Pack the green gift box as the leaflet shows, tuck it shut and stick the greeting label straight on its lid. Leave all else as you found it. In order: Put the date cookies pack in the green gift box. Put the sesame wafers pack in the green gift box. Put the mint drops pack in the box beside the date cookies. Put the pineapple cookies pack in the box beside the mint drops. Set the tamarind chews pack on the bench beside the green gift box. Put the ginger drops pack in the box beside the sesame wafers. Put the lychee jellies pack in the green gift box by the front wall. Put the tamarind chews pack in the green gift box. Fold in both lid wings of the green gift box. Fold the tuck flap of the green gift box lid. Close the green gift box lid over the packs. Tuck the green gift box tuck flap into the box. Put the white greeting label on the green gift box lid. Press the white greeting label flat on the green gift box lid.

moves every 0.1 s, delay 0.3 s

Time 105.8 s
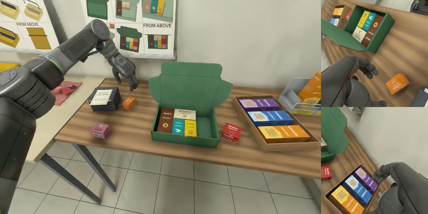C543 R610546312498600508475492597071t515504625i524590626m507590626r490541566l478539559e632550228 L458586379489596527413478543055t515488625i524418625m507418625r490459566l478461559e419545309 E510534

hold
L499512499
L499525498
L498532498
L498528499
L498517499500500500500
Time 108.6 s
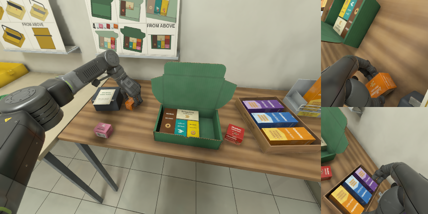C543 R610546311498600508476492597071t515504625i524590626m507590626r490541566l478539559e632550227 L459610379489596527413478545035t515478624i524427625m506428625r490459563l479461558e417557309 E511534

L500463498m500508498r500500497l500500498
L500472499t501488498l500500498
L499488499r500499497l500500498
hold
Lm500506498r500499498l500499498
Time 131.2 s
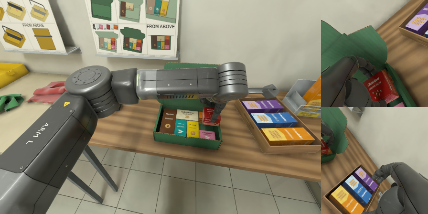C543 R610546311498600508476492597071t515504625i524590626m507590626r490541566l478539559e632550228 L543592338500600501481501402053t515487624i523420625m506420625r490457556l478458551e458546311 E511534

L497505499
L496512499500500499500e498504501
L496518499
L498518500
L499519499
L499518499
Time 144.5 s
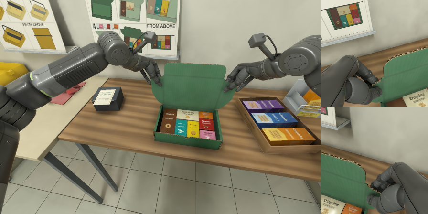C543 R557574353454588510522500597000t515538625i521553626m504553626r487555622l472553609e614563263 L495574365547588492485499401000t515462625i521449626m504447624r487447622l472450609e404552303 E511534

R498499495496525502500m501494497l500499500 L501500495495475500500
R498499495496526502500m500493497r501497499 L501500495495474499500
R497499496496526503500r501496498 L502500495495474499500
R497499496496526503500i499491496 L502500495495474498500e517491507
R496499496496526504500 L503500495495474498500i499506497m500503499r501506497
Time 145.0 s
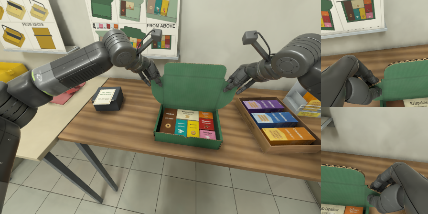C543 R557574352456588519550507586000t515539624i521551625m504553625r487555622l473549609e613561265 L495574364548588501515494401000t514462625i521450625m504447624r487446622l472450609e407550305 E511534

R496499496496525504500 L503500494495475497500
R496499496497525505500e485494514 L504500495495474497500
R496499497497525505500 L504500495496474497500t505476491i499506497r500505498
R496499497497526505500 L504500495496474497500
R496499497498520503500t502510497i500496499m501496499r500499499e486492512 L504500496497481497500t502488496i500502499m500502499r500502499
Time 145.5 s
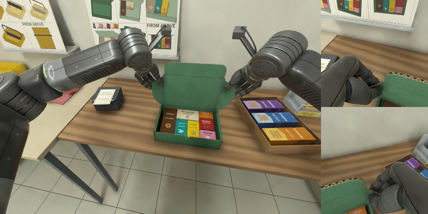C543 R556574351462587531580515557000t514539624i521551625m503553625r487555622l472549609e607559271 L495574363547587515554485417000t514462625i521451625m504447624r488445622l472450609e415546308 E511534

R497499498499509501500t500501500i500501500m500500501r500500501e494492505 L503500497498492499500t499500500i501500500m500501500r501500500
R499499499500499500500t500499500i500501500m500501500r500501500l500501500 L502500498499501500500t500501500i500499500m500499500r501499500l500499500
R499499500500495500500t500499500i500502500m500502500r500501500l500502500 L502500499500504500500t500501500i500498501m500498500r500498500l500498500
R499499500500494500500t500501500i500499500m500499499r500499499l500501500 L503500499501505500500t500499500i500499501m500499500r500500499l500499500
R499499500500495500500t500500499i500501500m500500499r500499499l500501500 L502500499501506500500t501500500i500498501m500499500r500500499l500499500
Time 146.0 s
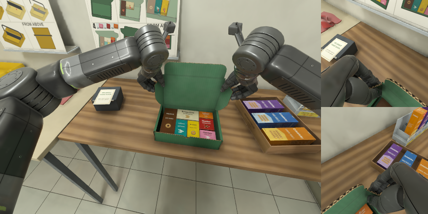C543 R556575351468586539593520531001t514537624i521552625m504554626r487556622l472549609e603556275 L496574362544586525575480437000t514464626i522450625m504447625r488444622l472450609e421545310 E511534

R503499497t501494500i500507500m500507500r500504499l500506500 L497499498500503500500t501505499i500496499m500493500r500496500l500493500
R509499493500502500500t501490499i500511500m500511499r501505499l499514501 L489499496500498499500t501511498i500483499m500487500r500492500l501483500
R515498489500506501500t501489500r501507499l500513500 L483498494500494499500t501509498i500486500r501493499
R518498487500508501500t501492499m500503499r501507500l500506499 L479498494499493499500i500491500m500496500r501492499l501492500
R511498486500506501500t500499500i500502500l501505499e508497492 L485498492499494500500t501499500m500502500e491497497
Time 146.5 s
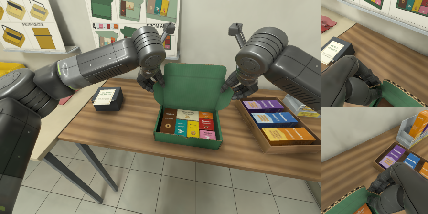C543 R556575350466587536591520537009t514533624i521556625m504559626r487561622l472554609e605556273 L495575362545587522571481432008t514467625i521448626m504441625r487439622l472445609e418546309 E511534

R497499488t500504500m500499500r500500501e503491497 L498499489t500497501r499500500
R487498490t500505501e499486501 L509498485500499500500r499504500
R483499490r499497500e498484502 L513499484
R481499491500497500500m501499500e496487503 L515499484500503500500l499500500
R479499492500494500500r500499500e495494504 L516499486500506500500m501503500
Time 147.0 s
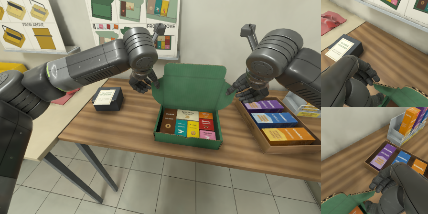C543 R560575345468586539593521529022t515527624i521564625m504565625r488567622l473566609e608554271 L490575359544586526576480439022t515472624i521436625m504434625r488432621l473433609e415546308 E511534

R478499495500492500500m501499501e494498505 L518499487500508500500
R478500498500491500500i500496499 L519500490500509499500i499503500m501503500
R482500500500492501500i500495499m500500501 L516500493500507499500i499504499
R489500500i500494499m500501500 Li500505499m500499500
L504499498500502500500i500505499
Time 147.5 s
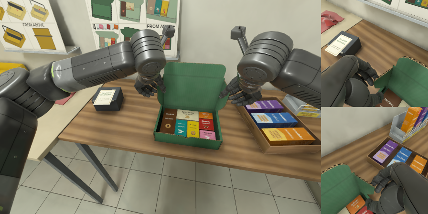C543 R552574342466586537591520535021t515529625i521568626m504563625r488565622l473567609e606550272 L497574352545586523572480434022t515471625i521432626m504436625r487435621l472433609e419545309 E511534

Ri500495499 Li500505499
Li500506499
hold
hold
Ri500495499 Li500506499
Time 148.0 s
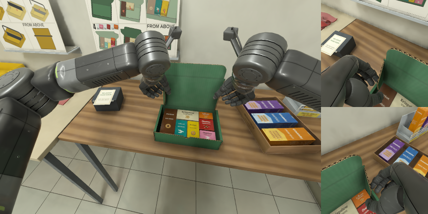C543 R548575342464586535589521540020t515529625i521565626m504564625r488565622l473567609e606551273 L500575351546586520569480430021t515471625i521434626m504436625r487435621l472433609e420546309 E511534

hold
R504498500500502499500 L496499501500498500500
R515498501500507499500 L485498506500493500500i500505498
R524495502500510499500 L476496511500491500500
R529491503500508500500 L474492513500492500500
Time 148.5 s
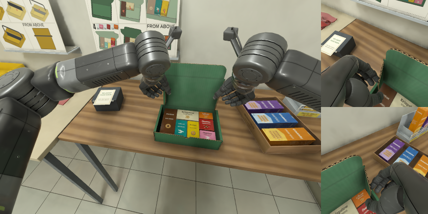C543 R548575341463586535589521540019t515529625i521564626m504564625r488565622l473567609e606551273 L500575351546586520569480430020t515471625i521436626m504436625r487435621l472433609e420546309 E511534

R524479503499501499500t500502500i500499500r500496500l500496500 L477483516499502500500t500504500i501496500m500496500r500496500l500495500
R516460502498491496500t500506499i500499500m500498500r500497500l500497500e504479494 L483469520497520500500t500505500i500492501m500495500r500495500
R504444502496481492500t501513496i500496499m500496499r500495500l500495500e496467499 L487460524496535501500i500492501r500496500
R494439503495475488500t500503500i500498501m500496500e489454500 L490459524496542502500t500507500i500489501m500493500r500493500l501493500
R485446507495472485500t500501501i500497501m500495500r500495500l500495500e481456505 L493463523497544502500t500503500i500495501m500497500r500497500l501497500
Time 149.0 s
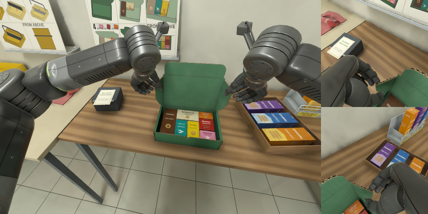C543 R559570343468587537592520533017t515530625i521560625m504564625r488563622l473565609e608547270 L489570357545587521572479434022t515473625i521438624m504434625r487433621l472431609e413544307 E511534

R477457513496471483500t499498502e474463510 L497469520499544503500t500507500i500492500m500493500r500493500l500493500
R470470517497470481500t500502501i500494500m500495500r500494500l500495500 L501477517501544504500t500503500i500498500m500498500r500498500l500498500
R464479519499469481500t500504500i500494500m500495500r500494500l500495500 L504485514504544504500t500507500i500493500m500493500r500493500l500493500
R460489518502468481500t500505500m500495500l500495500 L506493511506544505500t500502500i500498500m500498500r500498500l500498500
R457497518504468482500t500505500i500497499m500495500 L507499508508543505500t500507500i500493500m500493500r500493500l500494500
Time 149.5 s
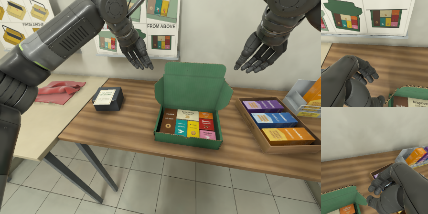C543 R554545347477596517573505568006t515536624i521556626m504558625r488557622l472559609e599529273 L486553367543589483514475404040t515480625i521425625m504425625r487425621l472423610e415539307 E511534

R459501518505471484500t500509497i500494498m500498499 L510503504510543505500t501511500i500490500m500490500r500490500l501493500
R466504516505477487500t502519492i499489495m500495497 L511509500512542504500t501511500i500489500m500489500r500489500l501492499
R476504511504485491500t503523489i499486494m500495497 L515514495513542502500e517506505
R488503505502492496500t502512495i499491496m500498499 L519519490513541501500l500497499
Rt501502500i499497499m500500501 L523520487512538500500
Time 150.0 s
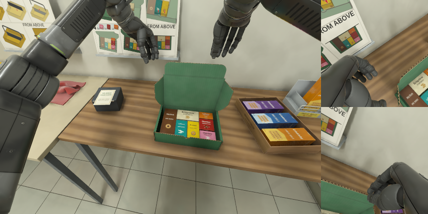C543 R536542356500599514529486595000t515542624i521552626m504551625r488551622l472553609e586526279 L489552372517594471447484417061t515491625i521415626m504415625r487414621l473413610e427539310 E511534

Rt500499500i498498499 L525518488510530499500
L521514491506521499500l499498499
L511507494503510499500
L503501497
hold
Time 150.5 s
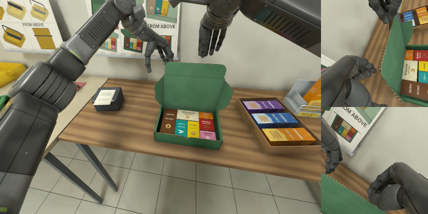C543 R531543359504598517518483597000t514542624i522552626m504551625r488551622l472553609e585527280 L498562368502599484408496461070t515496625i521410626m504410625r487410621l473409609e433545312 E511534

L500498499500500500500
hold
hold
hold
hold
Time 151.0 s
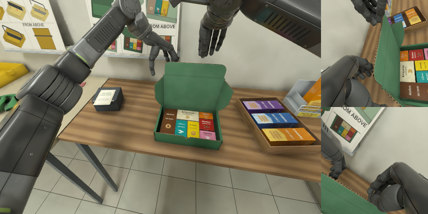C543 R531543359504598517518483597000t514542624i521551625m504551625r488551622l472553609e585527280 L500563368502599485406497466071t515496625i521410626m504410625r487410621l473412609e434545312 E511534

R501507500e501502501 L500499498
R501515502499500500500e503505500
R501517502
R500513499500501500500
R499507492505501499500
R498504485510500498500
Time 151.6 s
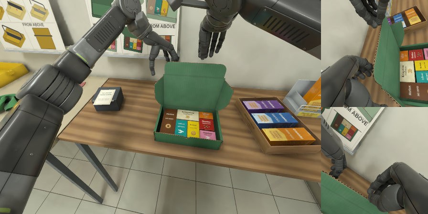C543 R531547359504599516518483597000t514542624i521551625m504551625r488551622l472553609e585528281 L500563367502599485406497466071t515496625i521410626m504410625r487410621l473412609e434545312 E511534

R497505481514500498500t501506498i499494498m500500499r500496500l500496500
R497508480516500497500
R497512480516500497500i499493498
R497516481516500496500
R497521483516500497500
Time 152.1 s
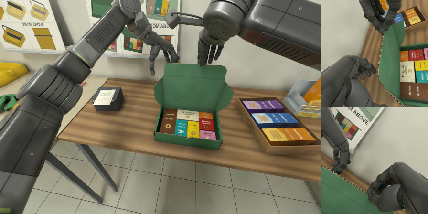C543 R531550355506595530518469593000t514543623i521551626m504551625r488549622l472551609e592530278 L500563368502599485406497466071t515496625i521410626m504410625r487410621l473412609e434545312 E511534

R498526485515500497500
R499531488515500497500e507517501
R499536491514500497500e504519503
R500540495514500498500e502523505
R500531497516500498500e499522506
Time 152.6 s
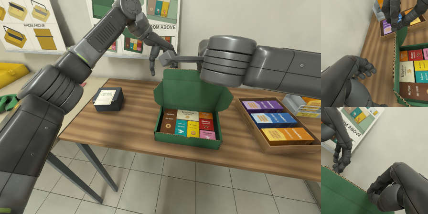C542 R529552348512581558515441579000t514543623i521552626m504552624r487549622l472549609e596534278 L500563368502599485406497466071t515496625i521410626m504410625r487410621l473412609e434546313 E511534

R500525496517500497500
R500521496516500497500
R500514498511500498500
Rt502506499
hold
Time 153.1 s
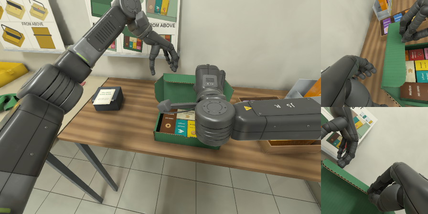C543 R528565344515561577511421560000t514543623i521551626m504552624r488547622l472549609e596544279 L500562367502599485406497466071t515496625i521410626m504410625r487410621l473412609e434545312 E511534

hold
hold
R500492499492500501500
R500482499485500503500
R500473499481500504500e503476493
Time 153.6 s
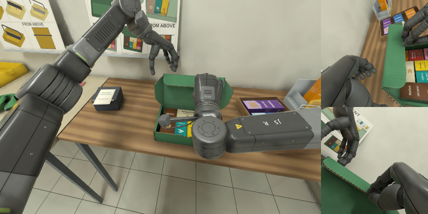C543 R528567344516556582510417555000t514543624i521551626m504552625r488547622l472549609e595545280 L500562367502599485406497466071t515496625i521410626m504410625r487410621l473412609e434545312 E511534

R500472499481501504500e503474493
R501468499481500504500
R501468499481499503500m500499500
R507473500485494503500t502502499i500497499m500501500r500503500l500503500
R512482502490489503500t501499499i500500499r500505500l500505500
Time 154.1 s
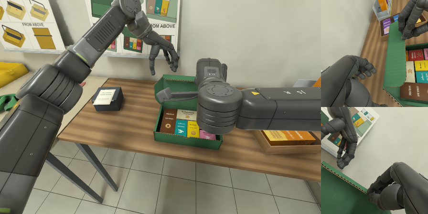C543 R528558344512577562515436576000t514543624i521551626m504552624r488547622l472549609e597536277 L500563368502599485406497466071t515496625i521410626m504410625r487410621l473412609e434545312 E511534

R518487504492487503500t501491500i500508500m500507500r500511500l500511500
R518489504492486502500t501497501i500504500m500503501r500506500l500505500
R517490505492486502500t501493501i500508500m500507501r500508500l501507500
R515491506492486502500t500497501i500503500m500503501r500504500l500504500
R515492506492486501500t500492500i500508500m500508500r500508500l500508500e513502488 L499499499
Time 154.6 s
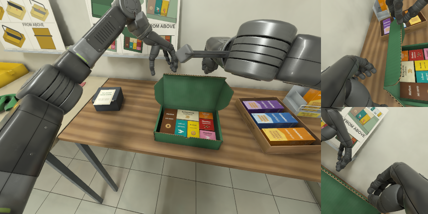C543 R534549345500589546503454589004t515537624i521556626m504556625r488556622l472558609e605533270 L500563368502599485406497466071t515496625i521410626m504410625r487410621l473412609e433545312 E511534

R515493506492485501500t500498500i500501500m500501500r500501500l500502500e510501490
R515494506492486500500t500494500i500505500m500505500r500505500l500506500
R515495506492486500500t500499500i500501500m500501500r500501500l500502500
R515497506491486500500t500493500i500507500m500507500r500507500l500507500
R514499506491485500500t500499500i500501500m500501500r500501500l500501500
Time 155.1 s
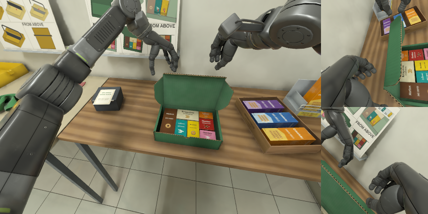C543 R541546348489594532482466592015t515531625i521562626m504562625r488562622l472564609e611534264 L499563368502599485406497466071t515496625i521410626m504410625r487410621l473412609e433545312 E511534

R513500506491485499500t500494500i500506500m500506500r500506500l500505500
R512502506492485498500t500499500i500501500m500501500r500501500l500501500
R512504507492486498500t500494500i500507500m500506500r500507500l500506500
R510507507492486498500t500490500i500510500m500510500r500510500l500510500
R509509507492486498500t500484500i500515500m500514500r500515500l501512500
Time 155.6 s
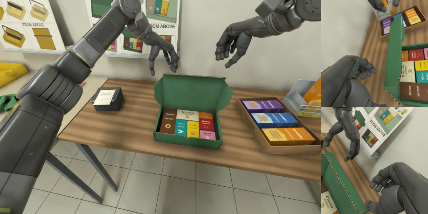C543 R547546350484598514459481589028t515525625i521568626m504569626r488569622l472571609e610536266 L499563368502599485406497466071t515496625i521410626m504410625r487410621l473412609e433545312 E511534

R508512507493486497500t500482500i500517500m500516500r500516500l501514500
R507516508493486497500m500512500r500512500
R506518508494487497500
R504521507494488497500l500503499
R503522506495489497500
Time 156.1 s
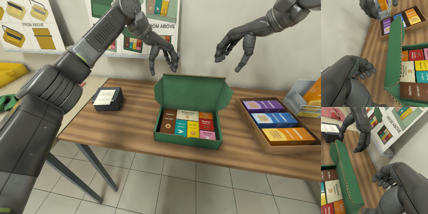C543 R552552354487599498438494578066t515506625i521588626m504587626r488588622l473589609e603539273 L499563368502599485406497466071t515496625i521410626m504410625r487410621l473412609e433545312 E511534

R502520504496491497500
R501515502498494498500
R501508501499497499500
hold
hold
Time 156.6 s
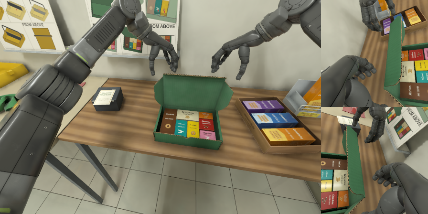C543 R554562357492599488426502567071t515504625i521590626m504590626r488590622l473591609e596541278 L499563367502599485406497466071t515496625i521410626m504410625r487410621l473412609e433545312 E511534

hold
R498511496e505504498 L500511496
R497523494 L501523493501500499500
R496529492499502500500 L501530491500499499500
R493524491498504502500t500501500i500499500m500499500r500499500l499500500 L503525490499497498500t500499500i500501500m500501500r500501500l499497499
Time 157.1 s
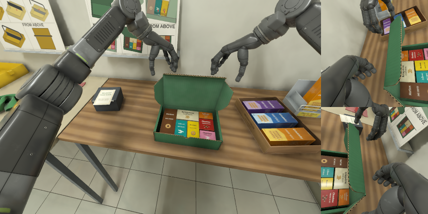C543 R554564357493599488425503566071t515504625i521590626m504590626r488590622l473591609e596542278 L500564367502599485406497466071t515496625i521410626m504410625r487409621l473412609e433546312 E511534

R489514490497506503500t500502500 L506515488496494498500t500497500i500502500
R487506490497508504500t501508500i499496500m500497499r500496500l500498501 L509506485495492497500t500499500m500502500r500503500l499500500
R487500490498508504500t501503500i500497500m500497500 L509500485496492497500t500497500r500503500e491503498
R489501489501507504500t501499500i500497500m500496500r500496500l500498500 L507500485499494496500t501489500i500505500m500503500r500506500l500503500
R490502487504505504500t501504500i500499500m500499500r500496500l500496500 L503501484502495495500t502479499i500510500m500505500l500501499
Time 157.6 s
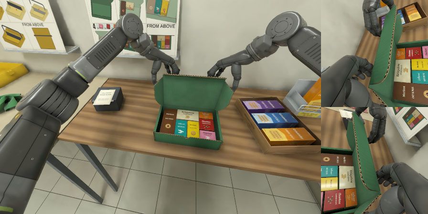C543 R550574353488598485430503571068t514505625i521588626m504588625r488589622l472589609e602548275 L502574362506598482408498460069t514495625i521412626m504411625r487411621l473412610e426555311 E511534

R493503483507503505500t502513500i500496500m500498500 L500503482505497493500t503477498i500511500m500506499l500500499
R494504480510500505500t503522499i500491500m500496500 L498505480507499492500t502486499i500505500m500503500l499497498
R496506478512499505500t503524497i500490499m500495499e524512476 L497506479509501492500t501508500i500497500m500499500r500499500
R496509477513497504500t501510499i500494500m500499500 L495509477510503492500t500513500l499495498
R496511475513495504500t499503499i500492499m500494499r500494500l500495500 L495512475512505491500t500513500i501496500
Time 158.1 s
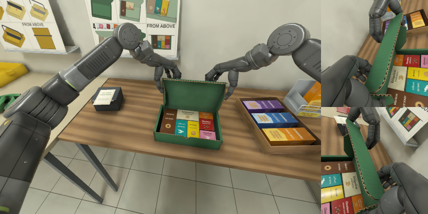C543 R546575347481598494436492576056t514513625i521584626m504584625r488583622l473585609e610553268 L504575355516598487412509453047t515480624i521419626m504418625r487416621l473418611e416560308 E511534

R496514475514494504500t497497500i501494500m500496500r500491500l500492500 L494514476512506491500t501507499
R497516476514493503500t498499500i501496500m500497500r500494500l500495500 L494515477512507492500i501498499
R497517478513492502500t500502500i500499500m500503500r500503500l500502500 L494516480511507493500t502500500i500499500r500501500l499494498
R498518480513492501500t501504500i500501500m500504500r500507500l500505500 L495517481512508494500t502492501i500503500m500501500r500505500l499500498
R498519482512491499500t501504500i500501500m500505500r500508500l501504500 L495519483512508495500t501486501i499506500m500503500l499502499
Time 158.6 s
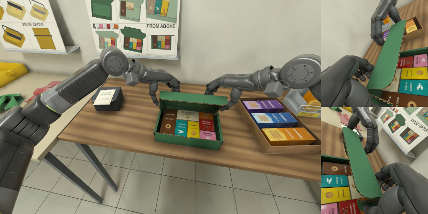C543 R544581337474595515432471567049t515516624i520582626m504578625r488576622l473578609e621560255 L502581345530595504411529464066t514496624i521415625m504416625r487416621l473417611e402570300 E511534

R498518485511491499500t501502500i501501500m500504500r500505500l501503500 L495518485511508497500
R498512490507494499500t501501500i501501500m500504500r500504500l500503500 L497512491506506498500t500491500
Rt501499499i501503500m500504500r500504500l500504500 Lt500496500i501505500m500502500r500502500l500502500
Ri501503500m500502500r500502500l500502500 L500500499500501500500t500498500i501504500m500501500
Ri501503500m500499500r500499500l500501500 Lt499499500i501503500r500502500
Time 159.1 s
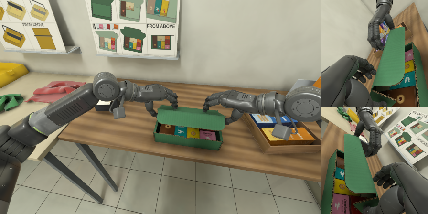C543 R543589330471591529424460551055t516515625i520586625m504584625r488585622l473584610e625567246 L500589338538591517411541482057t515489625i520415625m504418625r487420621l472418610e394577293 E511534

Rt501502500m500499500 Lm500499500
Rt502503500 Lt499499499i501502500
Lt500499500
Rt502504500
Li500502500
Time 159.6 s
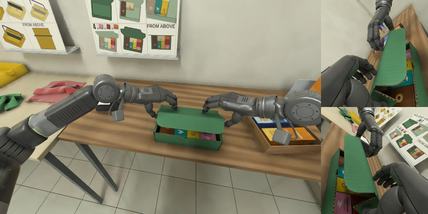C543 R543590329471591529424460550060t515512624i520589625m504585625r488586622l473587610e625567246 L500590338538591516411541482058t514491625i521416625m504419625r487422621l472420610e394577293 E511534

Rt502505501i500500501 Lt500498500
R499496499498500496500t500502500i501499500r500496500l500497500 L497496500t500499500i500501500
R500491497495501487500t500506500i500496500m500499500 L491489503t500499500i501500500
R500486496491502480500t500511499i500493500m500497500e491472523 L492484516501503504500t500501500i500499500m500499500r500499500l500499500
R499485495488503477500t500509499i500493500m500498500e486467529 L504483537501509511500t500504500i500496500m500494500r500494500l500494500
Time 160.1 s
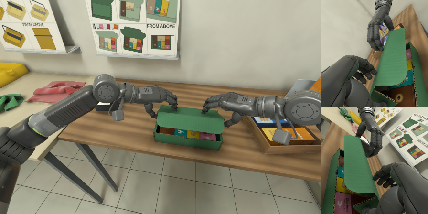C543 R543590329472592529423461551059t515513624i520590626m504585625r488585622l473586610e625567246 L500589338538591516410541482060t514492624i521416625m504418625r487422621l472420610e394577293 E511534

R498487497486505477500t501510499i501493500m500497500r500499500l500499500 L524489549501514517500t501505500i500495500m500493500r500488500l501492500
R498489498484506477500t501510499i501493500m500497500r500497500l500498500 L543502548502515520500t501509500i500491500m500489500r500484500l501489498
R497490498484508479500t501510499i501492500m500496500l500497500 L555515537504513520500t501504500i500497500m500496500r500492500l501496499
R496490497484511481500t501510498i500491500m500496500r500497500l500497500 L560524526505510518500t500507500i500493500m500493500r500492500l499492497e583480524
R494491496484515485500t501507499 L559527517505508514500t500510499i500490500m500490500r500491500l499491496e577485513
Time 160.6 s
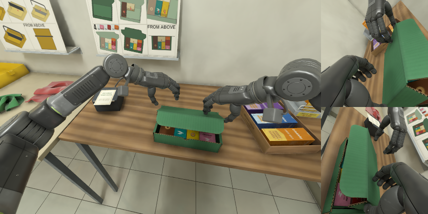C543 R544584328507599510419500559047t515521624i520586625m504581625r488581622l473583610e618553260 L506586355523597512403523497071t515497625i521410625m504411625r487411622l473411609e414570306 E511534

R494494497485519491500t501498500i500496500m500499500 L555529510505506510500t500512498i500490500m500486500r500488500l500490496e569492505
R494496498487522497500t500488502i501499500m500501500r500501500l500501500 L542529503504504507500r500490500l500493496
R494497498489524500500t500485502i501501500l500502500 L523528496i500496499l499494497
R494498498491524502500t501486501 L505522492t500502500l499496498
R494498498492525502500t500493500e493495505 L497515490501500499500
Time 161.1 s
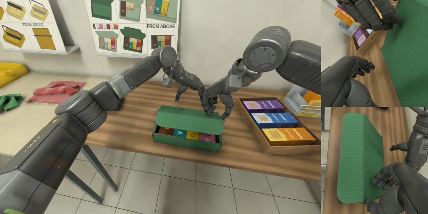C543 R543581326525595479440532574037t514526623i520578625m504578625r488578622l473580610e606543271 L531599363502599516401501512096t515510623i521397625m504395625r487395622l473399604e448564312 E511534

R494499498493525503500t500498500e495494503 L497508492
R494499497496526503500i501501500 L499503495
R494499496500526504500t500501500
R494499494505525504500
R493498493509524505500
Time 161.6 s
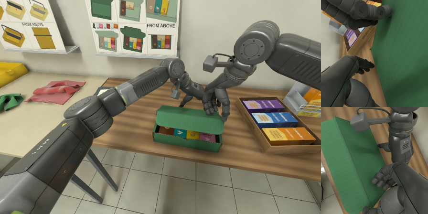C543 R540580324507591460473540588050t515514624i521579625m504579625r488579622l473582610e603540273 L533606360502598517401500512096t515512623i521394624m504394625r487393622l472395602e447568312 E511534

R493498493511523504500
R493499493512523504500
R492499492512523504500
R492499492512524504500m500500501
R491500492512524504500e499496500
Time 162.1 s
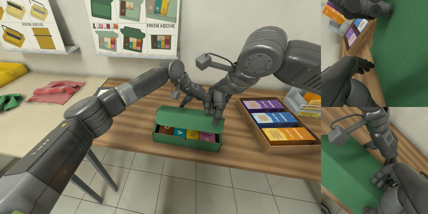C543 R536580322486596475509526596050t515514624i521580625m504580625r488579622l473582610e607540269 L533606360502598517401500512096t515512623i521394624m504394625r487393622l472395602e447568312 E511534

R492500493510519503500m500498500e498495501
R495500495505511502500m500497500r500500499
Rr500499499
Rr500498499
R499500499500500500500r500498500
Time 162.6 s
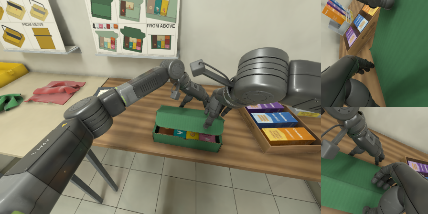C543 R533580321476597499539511591051t515514624i521580625m504580626r488582622l473582610e608538269 L533606360502598517401500512096t515512623i521394624m504394625r487393622l472395602e447568312 E511534

Rr500499500
Rm500499499
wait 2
Rr500499501
L498498500
Rm500501500
hold
L499499499
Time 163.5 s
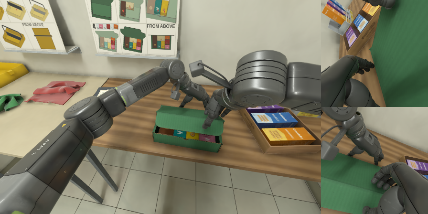C543 R532580321476597499540511591050t515514624i521580625m504579625r488580622l473582610e607538269 L533606360502598517401500512096t515512623i521394624m504394625r487393622l472395602e447568312 E511534

hold
hold
R497501496506501497500r500499500
R494504493513502493500
R494506492518502491500
R495507494519502491500r500498499
